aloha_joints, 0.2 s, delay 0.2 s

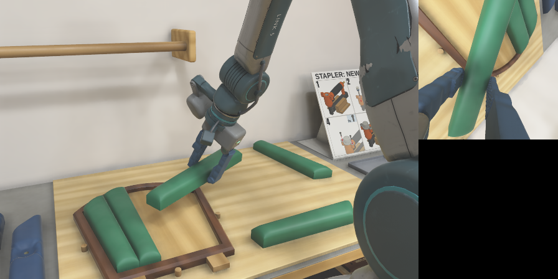R joints -13 25 123 72 16 -14, 555 188 118, 37 36 -86, 56 65 51, 48. Torso joints 129. Base. Camera -205 245 446, 94 -11 -34, -11 -99 0
[-0.225, 0.433, 2.141, 1.262, 0.284, -0.241, 0.53, 0.129, 0.000, 0.000, 0.000]

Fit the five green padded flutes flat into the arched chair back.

[-0.288, 0.454, 2.070, 0.982, 0.505, -0.340, 0.44, 0.129, 0.000, 0.000, 0.000]
